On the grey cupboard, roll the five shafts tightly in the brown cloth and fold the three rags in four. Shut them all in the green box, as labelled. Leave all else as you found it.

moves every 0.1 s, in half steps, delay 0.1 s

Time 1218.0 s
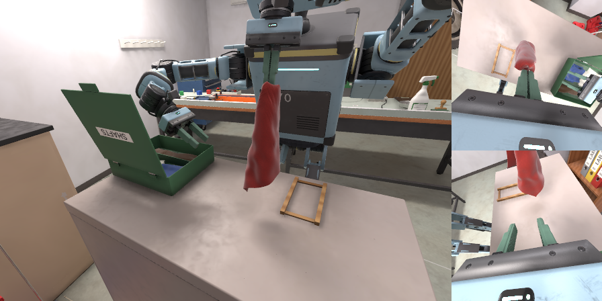C526 R478562396572557461452500412042e429518493 L524518370491598483408498539002e604471365

L502500501497534493500
L500500500499536494500e501502498
L501500498499536494500
L500500500497536493500
L500500500497536493500
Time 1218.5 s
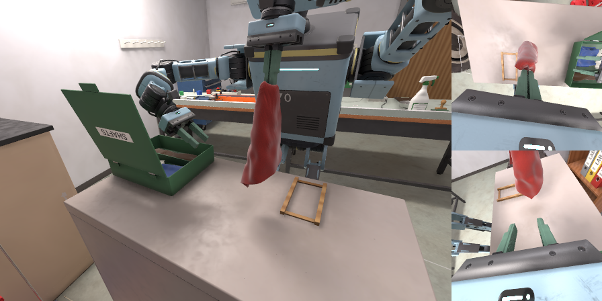C526 R478562396572557461452500412042e429518493 L524518370491598484426504567002e604472365

L498500499499538494500
L498500499499536494500
L500500500499536494500
L500500500497536493500
L500500500497536493500e497500501
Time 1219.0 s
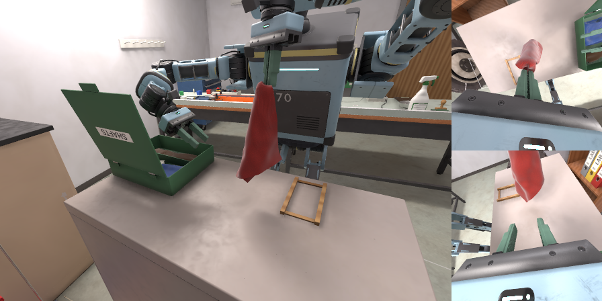C526 R478562396572557461452500412042e429518493 L524518370492599485454509588002e603475363

L499500502499536494500
L500498500499536494500
L501500498497536493500
L500500500497536493500
L499500502499536494500
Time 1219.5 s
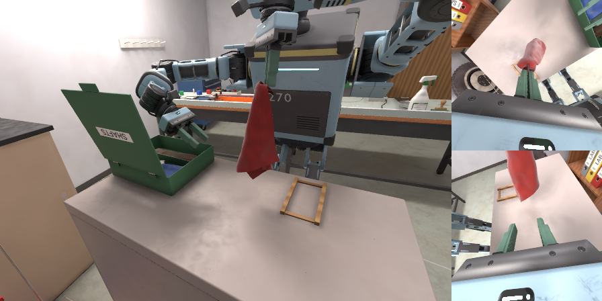C526 R478562396572557461452500412042e429518493 L524518370492599486488513598002e602477363

L500500500499536494500
L500500500499536494500e500500500
L500500500499536494500
L500500500498536496500
L500502500498536496500
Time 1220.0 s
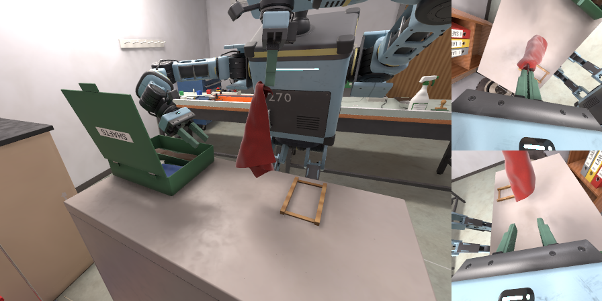C526 R478562396572557461452500412042e429517493 L524518370492599487522514596002e602478362

L500500500499536494500
L500500500499538494500
L500500500499538494500
L500500500499536494500
L500500500499536494500
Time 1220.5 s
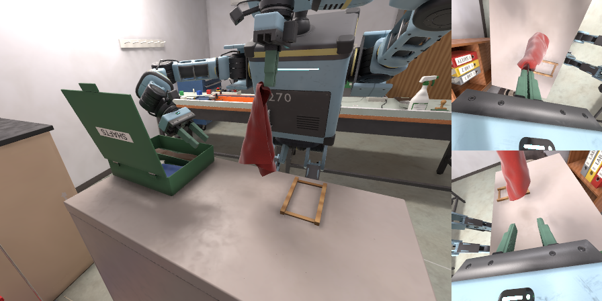C526 R478562396572557461452500412042e429517493 L524518370493599488555513582002e601481361

L500500500498536496500e500500500
L500500500498536496500
L500498500499536494500
L500500500499536494500
L500500500499536494500
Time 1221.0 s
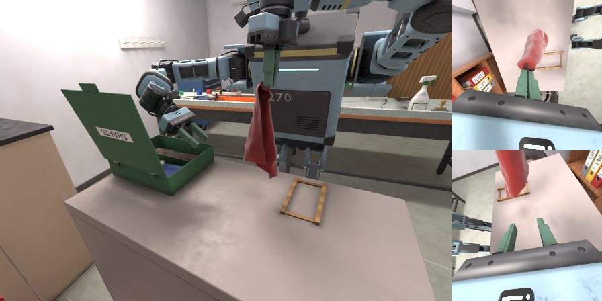C526 R478562396572557461452500412042e429518493 L524518370494599489581511558002e600482361

L500500500499536494500
L499500502498536496500
L499500502498536496500e500500500
L500500500498536496500
L500500500499538497500
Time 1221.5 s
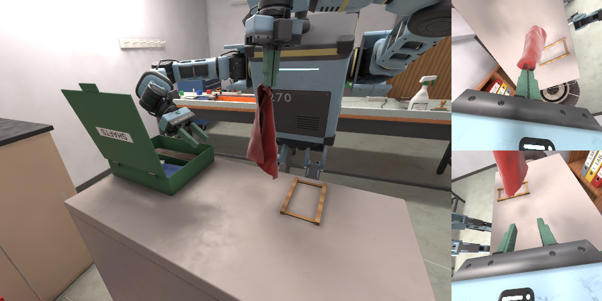C526 R478561396572557461452500412042e429517493 L524518370494599489596509527002e600483360

L500500500500538496500
L500500500499536494500
L500500500498536496500e503494502
L500500500498536496500e510480506
L502498501498536496500
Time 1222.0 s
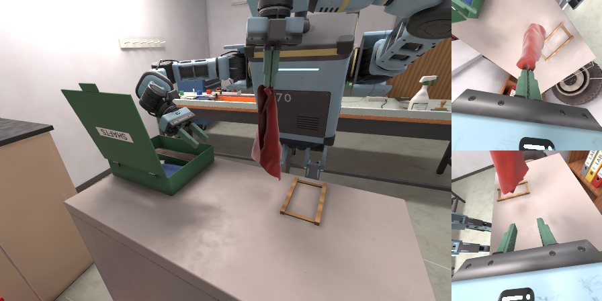C526 R478562396572557461452500412042e429518493 L524518370495599490600505492002e600482360

L500498500499534497500
L500502500501522498500
hold
hold
hold
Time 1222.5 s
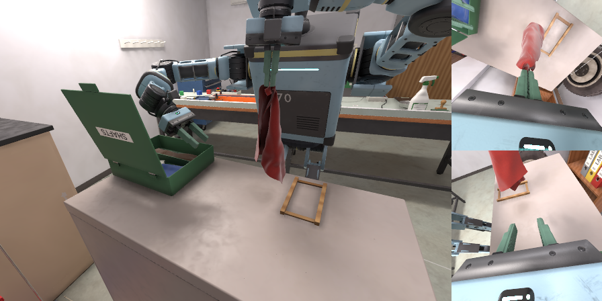C526 R478562396572557461452500412042e429518493 L524518370494599491597503475002e600483360

L500500500498514499500
L500500500498530496500e497500501
L500500500499538494500
L500500500498538496500
L500500500498536496500
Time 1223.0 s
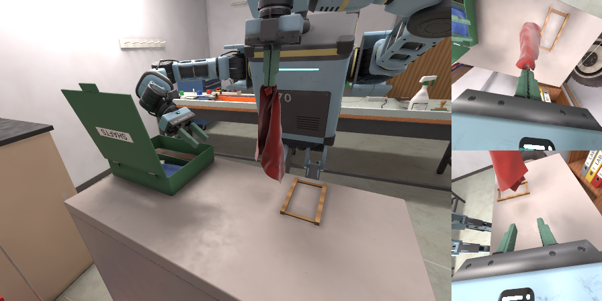C526 R478562396572557461452500412042e429518493 L524518370495599490587500451002e599484360

L501500498499536497500e500498500
L498500499500534496500e502490504
L500500500499532497500e506482506
L500500500499532497500
L500498500499532497500
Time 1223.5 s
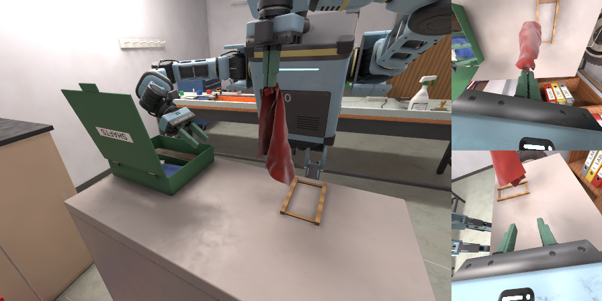C526 R478562396572557461452500412042e429517493 L524518370495599491567497426002e600482361

L500502500499530497500
L500500500499530497500
L500500500499532497500
L500500500499532497500e497500501
L500500500498532496500
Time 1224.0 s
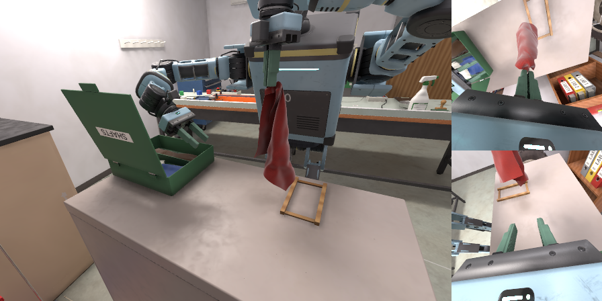C526 R478562396572557461452500412042e429518493 L524518370495600492542495409002e599484360

L500500500499532497500
L500500500499532497500
L500500500499530497500
L500500500499526497500
L500500500499522497500
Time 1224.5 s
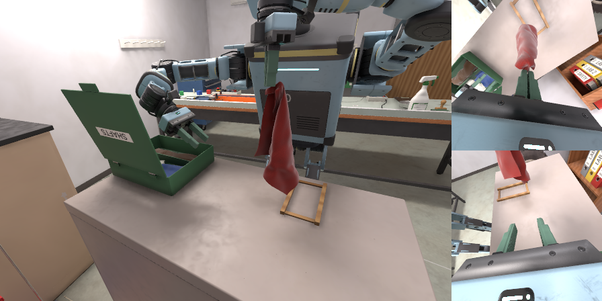C526 R478562396572557461452500412042e429518493 L524518370496600492516493402002e599485360

L500500500499520497500
L500500500498518499500e502496501
L500500500498518499500
L500498500498518499500
L500500500501512498500
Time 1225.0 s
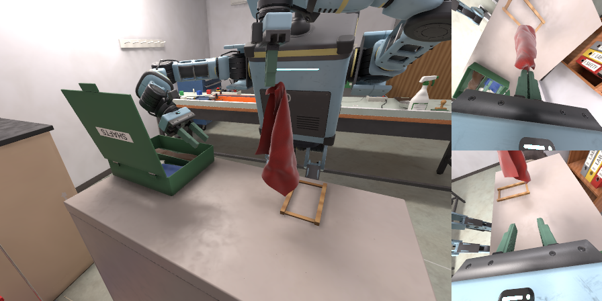C526 R478562396572557461452500412042e429518493 L524518370496600492496492400002e598485360

hold
L500500500500500500500
hold
hold
hold
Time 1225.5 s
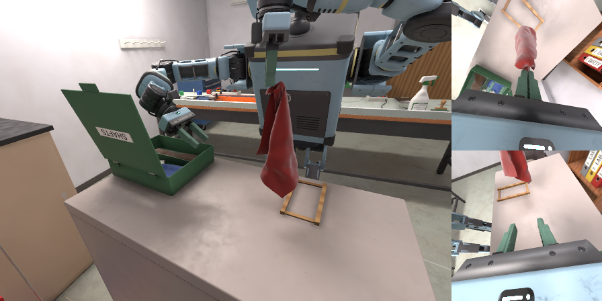C526 R478562396572557461452500412042e429518493 L524518370496600492494492400002e598485360

hold
hold
hold
hold
hold
